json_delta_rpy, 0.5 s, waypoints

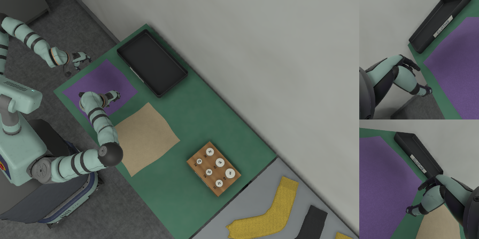R 536 -103 60, 0 0 -100, 100 2 0, 35, tips 13 7 105, 13 72 105, 5 37 62. L 545 130 82, 0 1 -100, -100 -1 0, 35, tips 13 -8 105, 13 -73 106, 5 -37 63. Base. Camera 366 -746 1555, 22 23 -95, 75 -66 1

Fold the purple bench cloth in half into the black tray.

{"right": {"position": {"x": -1.4, "y": 3.3, "z": -14.5}, "rotation": {"roll": 0.0, "pitch": 0.1, "yaw": -0.5}, "grip": 0.44, "thumb": {"thumb_x": 0.0, "thumb_y": -1.0, "thumb_z": -0.1}, "index": {"index_x": 0.0, "index_y": 0.8, "index_z": -0.1}}, "left": {"position": {"x": -12.0, "y": -31.2, "z": -37.3}, "rotation": {"roll": -0.2, "pitch": 0.1, "yaw": -0.1}, "grip": 0.45, "thumb": {"thumb_x": 0.1, "thumb_y": 1.5, "thumb_z": 0.0}, "index": {"index_x": -0.1, "index_y": 0.5, "index_z": 0.0}, "middle": {"middle_x": 0.0, "middle_y": 0.0, "middle_z": -0.1}}, "base": {"forward": 0.0, "left": 0.1, "turn_left": 0.0}}
